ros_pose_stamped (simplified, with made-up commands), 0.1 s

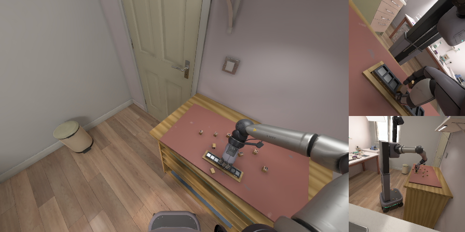R 347 -245 906, 0 0 -100, -80 60 0, 15, tips 13 20 105, 13 58 105, 6 37 62, -8 34 55. Base. Head 0 48. Camera 130 -2 1488, 67 0 -74, 0 -100 0
pose: {position: {x: 0.3473, y: -0.2452, z: 0.9061}, orientation: {x: 0.447, y: -0.894, z: 0.000, w: 0.001}}
gripper: {position: 0.0145}
thumb: {thumb_x: 0.0125, thumb_y: 0.0202, thumb_z: 0.1047}
index: {index_x: 0.0130, index_y: 0.0581, index_z: 0.1053}
middle: {middle_x: 0.0056, middle_y: 0.0366, middle_z: 0.0625}
ring: {ring_x: -0.0083, ring_y: 0.0340, ring_z: 0.0551}
base: {forward: 0.0000, left: 0.0000, turn_left: 0.000}
head: {pan: 0.000, tilt: 0.837}

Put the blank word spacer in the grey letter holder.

pose: {position: {x: 0.3467, y: -0.2443, z: 0.9056}, orientation: {x: 0.447, y: -0.894, z: 0.000, w: 0.001}}
gripper: {position: 0.0141}
thumb: {thumb_x: 0.0126, thumb_y: 0.0204, thumb_z: 0.1045}
index: {index_x: 0.0129, index_y: 0.0570, index_z: 0.1053}
middle: {middle_x: 0.0047, middle_y: 0.0365, middle_z: 0.0618}
ring: {ring_x: -0.0083, ring_y: 0.0340, ring_z: 0.0552}
base: {forward: 0.0000, left: 0.0002, turn_left: 0.000}
